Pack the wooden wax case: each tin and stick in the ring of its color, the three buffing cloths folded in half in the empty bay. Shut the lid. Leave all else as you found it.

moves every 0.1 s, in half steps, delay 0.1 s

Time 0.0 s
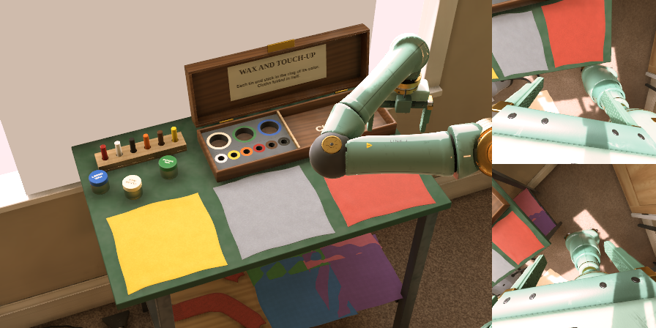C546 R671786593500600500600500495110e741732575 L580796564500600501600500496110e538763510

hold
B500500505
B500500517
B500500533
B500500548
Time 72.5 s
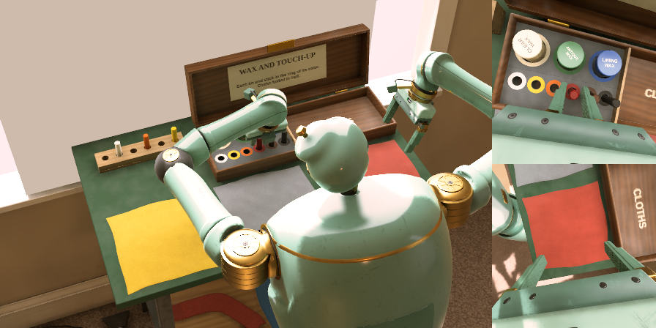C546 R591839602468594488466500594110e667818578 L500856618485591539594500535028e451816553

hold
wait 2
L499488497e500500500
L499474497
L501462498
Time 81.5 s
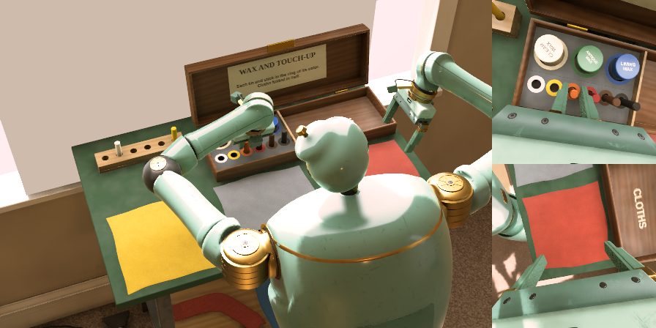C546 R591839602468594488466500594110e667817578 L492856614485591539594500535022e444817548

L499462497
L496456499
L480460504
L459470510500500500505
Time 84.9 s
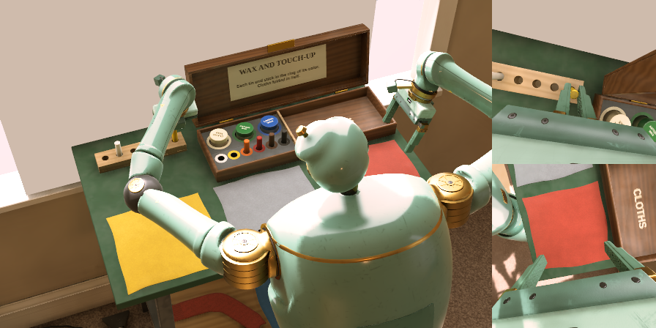C546 R591839602468594488466500594110e667817578 L441851627485591540594500535014e434822538

L503456497
L508456490
L519462479
L538478460
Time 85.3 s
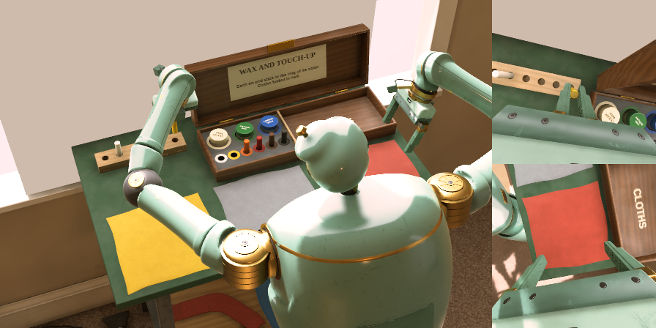C546 R591839602468594488466500594110e667817578 L442842626485591540594500535014e434818538

L554494444
L568498446
L579500456
L587502472
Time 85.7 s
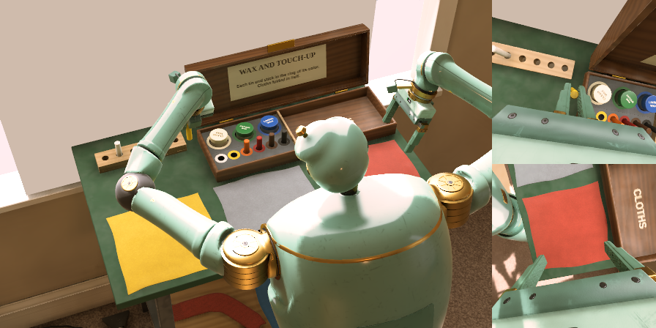C546 R591839602468594488466500594110e667817578 L455840615485590540594500535014e430815534

L591500485
L585500492
L574500493
L557502493
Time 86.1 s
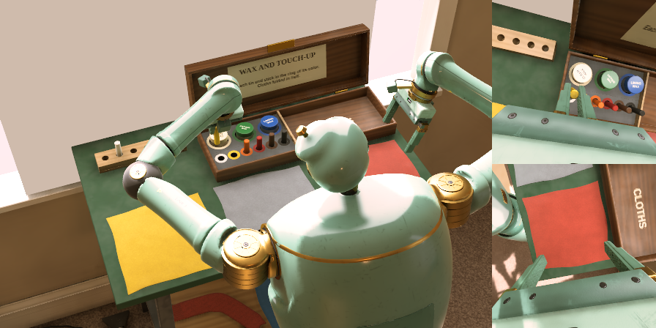C546 R591839602468594488466500594110e667817578 L474841612485591540594500535014e434812538

L544504493
L529512495
L516516497
L509522499
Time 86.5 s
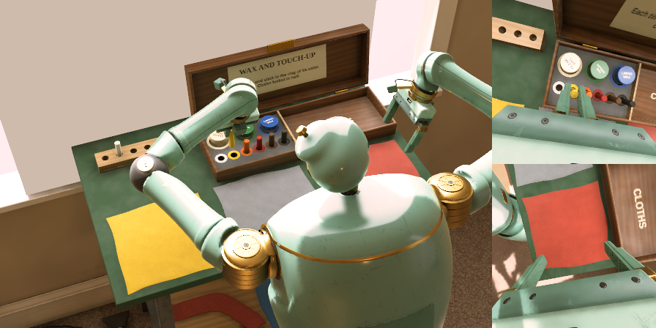C546 R591839602468594488466500594110e667817578 L482843611485591539594500535014e438810542

L504526499
L503524499
L499518497
hold
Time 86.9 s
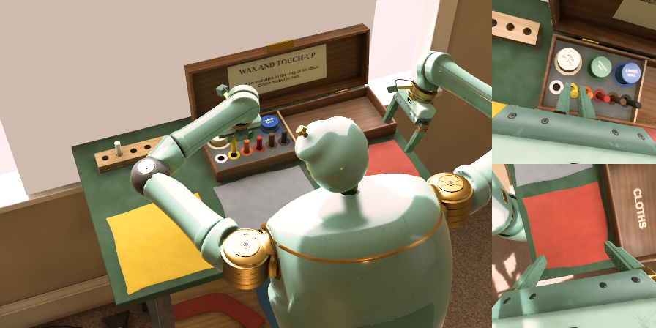C546 R591839602468594488466500594110e667817578 L483848611485591539594500535014e438813543

hold
hold
L502506501
L502514501
L501516498
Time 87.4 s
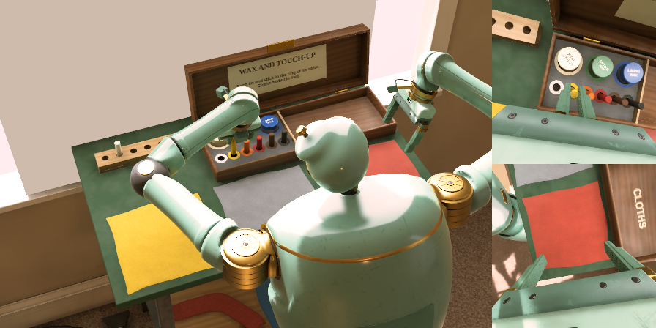C546 R591839602468594488466500594110e667817578 L483849611485591539594500535014e438814542

L501516498
L501516498
L501516498
L501514498
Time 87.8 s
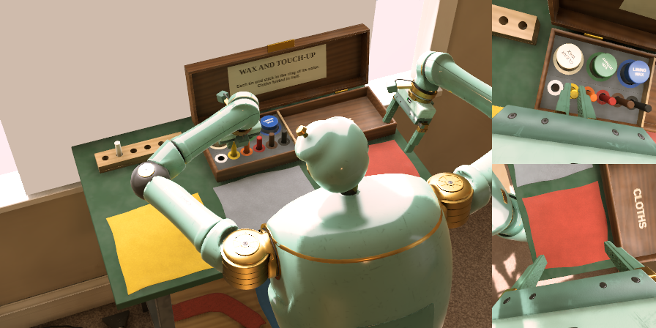C546 R591839602468594488466500594110e667817578 L483853611485591539594500535014e438817542

L500512500
hold
hold
hold
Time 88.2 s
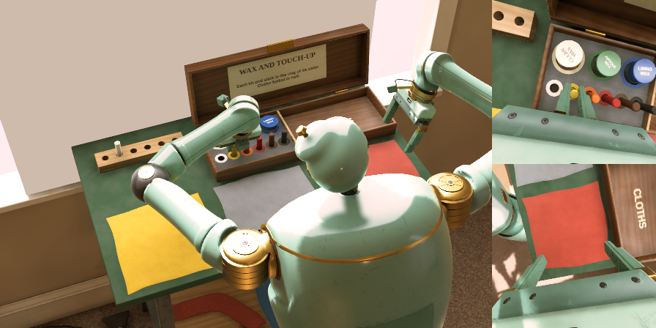C546 R591839602468594488466500594110e667817578 L483856611485591539594500535014e438818542

L501500498500500500514
L501500498500500500508
hold
hold
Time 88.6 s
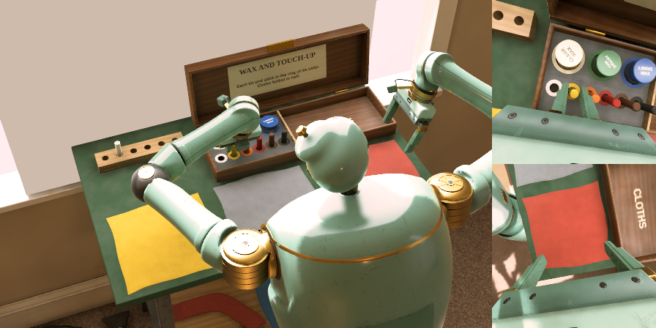C546 R591839602468594488466500594110e667817578 L483856611485591539594500535022e438818542

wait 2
L500486500
L500474500
L501460498
L496452499
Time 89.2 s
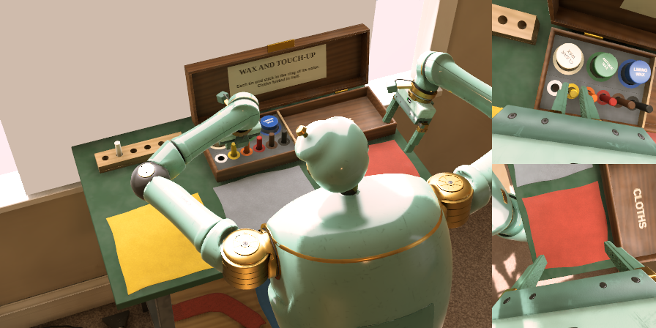C546 R591839602468594488466500594110e667817578 L483852611485591539594500535022e438817542

L473458500e492486491
L448474500500500500504
L424488500
L407494501
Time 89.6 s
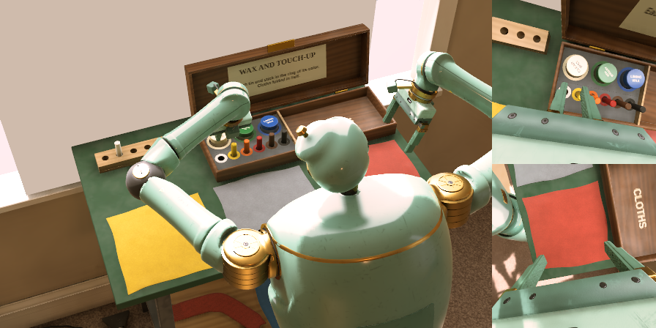C546 R591839602468594488466500594110e667818578 L475845611485591539594500535026e436813540

L399498501
L401500499
L399500501
L401498501
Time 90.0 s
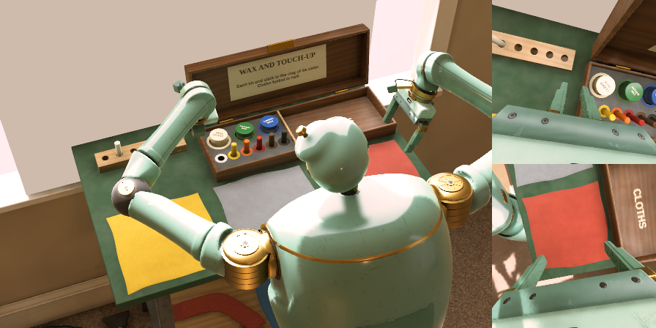C546 R591839602468594488466500594110e667818578 L453845612486591539594500535026e428817531

L399498501
L399498501
L399498501
L401498501
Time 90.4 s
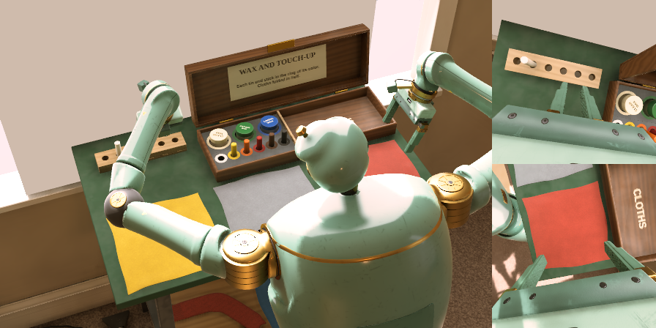C546 R591839602468594488466500594110e667818578 L430845612486591539594500535026e425819524

L401498501
L410498500
L425504499
L443512500
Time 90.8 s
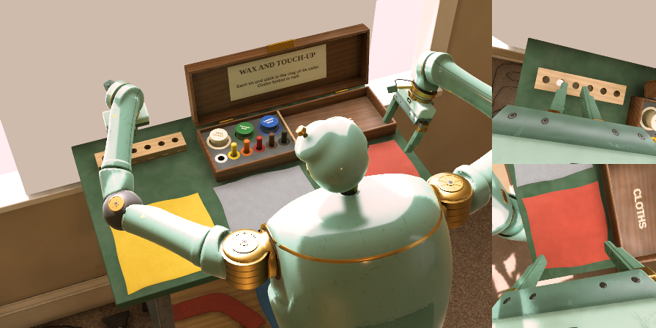C546 R591839602468594488466500594110e667818578 L409845612486591539594499535026e424820523

L470524501
L491534501
L500532500
L503528499
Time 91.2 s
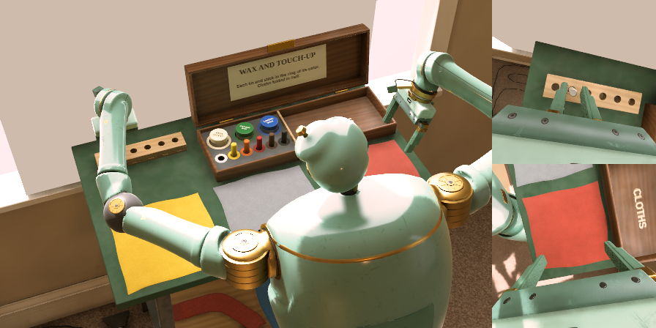C546 R591839602468594488466500594110e667818578 L403851613486591540594500535026e424822523

L501522498
L501518498
L502510501
hold
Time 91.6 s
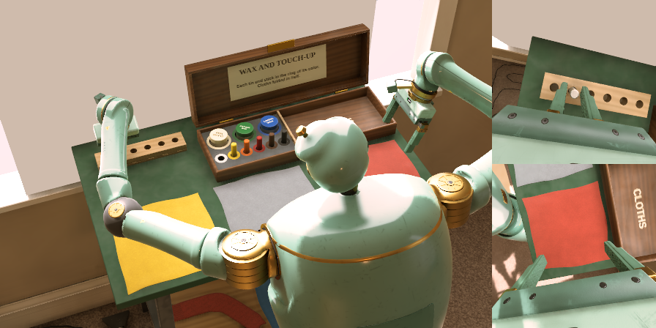C546 R591839602468594488466500594110e667818578 L403856613485591540594500535026e424825522

hold
L501498498500500500482
hold
hold
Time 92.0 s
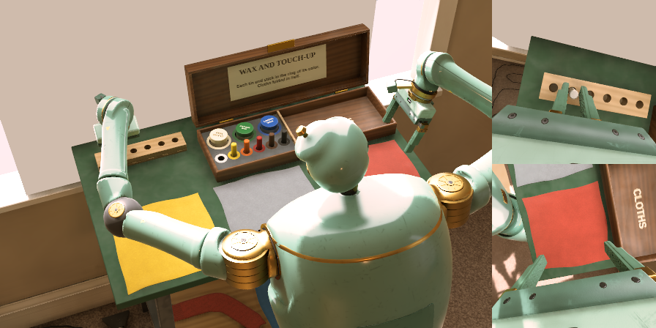C546 R591839602468594488466500594110e667817578 L403856613485591540594500535014e424825522

hold
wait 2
L501488498
L501476498
L500468500
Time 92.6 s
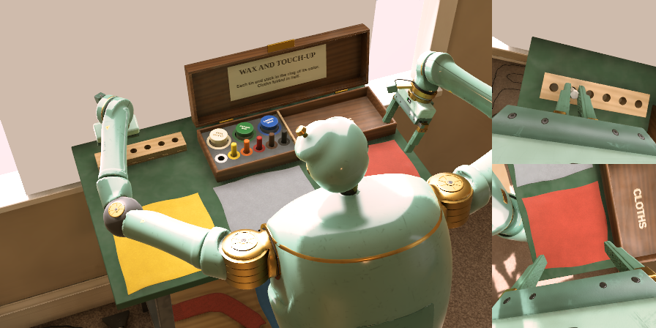C546 R591839602468594488466500594110e667818578 L403855613485591540594500535014e424825522

L500462500
L501456498
L504454495
L514458483
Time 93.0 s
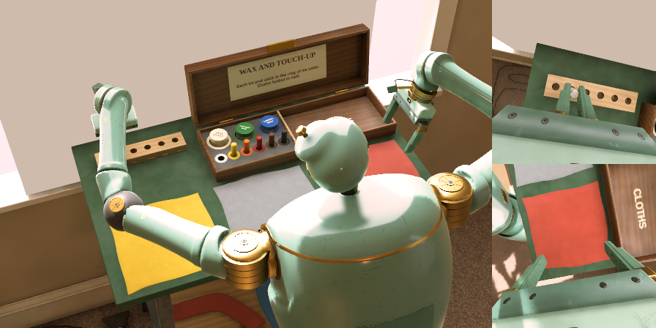C546 R591839602468594488466500594110e667818578 L404846613485591540594500535014e424821524

L527468469
L545482454
L564494447
L579500458
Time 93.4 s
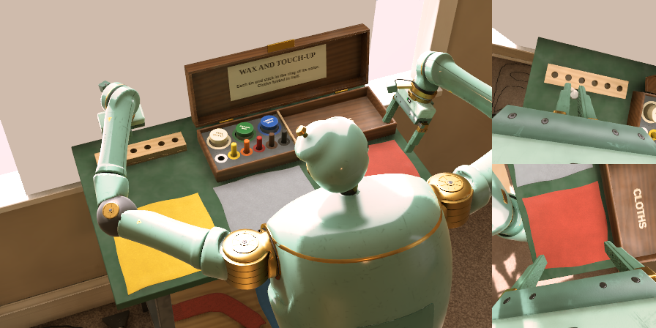C546 R591839602468594488466500594110e667818578 L411840605484590540594500535014e422819518

L591502479
L597502498
L604500509
L605500513
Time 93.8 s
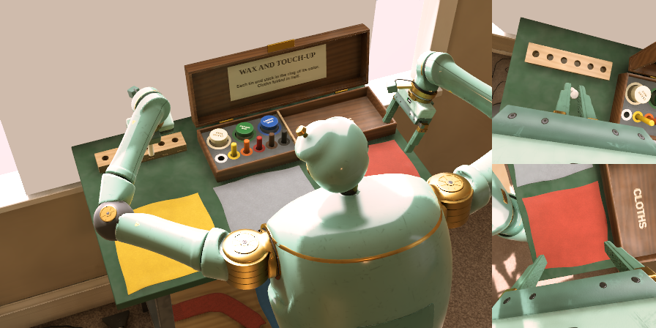C546 R591839602468594488466500594110e667818578 L431841602485590540594500535014e420818515

L603500513
L601500512
L599498511
L591498511
